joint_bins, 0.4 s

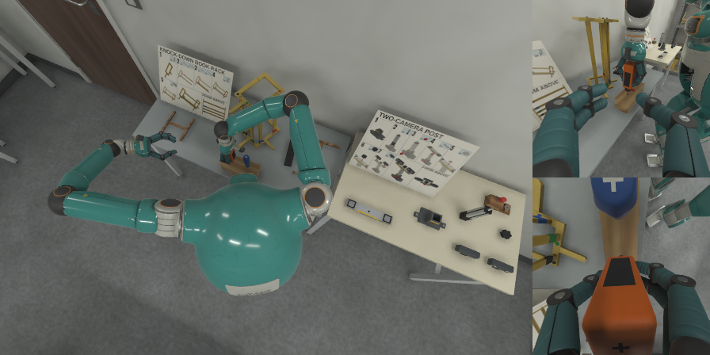R joints 115 25 -101 100 -81 62 122, 372 58 151, 0 0 -100, -89 45 0, 35, tips 0 -27 145, 12 26 145, -12 26 146. L joints 52 98 -68 99 3 66 151, 391 290 265, 7 -97 -25, -100 -8 0, 40, tips 0 29 145, 12 -28 146, -12 -27 146. Torso joints 463. Base. Camera -157 -42 1295, 33 -5 -94, -12 -99 1

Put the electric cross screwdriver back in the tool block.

128 128 128 128 128 128 128 79 128 100 140 128 151 137 128 151 136 128 128 128 128 128 128 128 81 128 128 128 128 128 128 128 128 128 128 128 128 128
